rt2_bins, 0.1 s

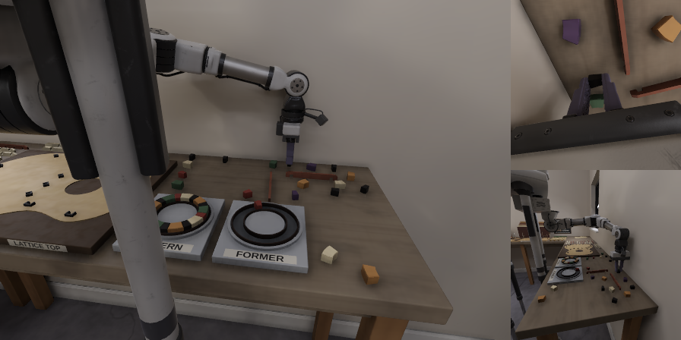R 572 -473 898, 0 -1 -100, -95 31 -1, 20. Base. Camera -157 -253 1220, 89 -14 -44, -14 -99 2

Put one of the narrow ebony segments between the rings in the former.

0 118 132 138 128 128 124 255 128 128 128
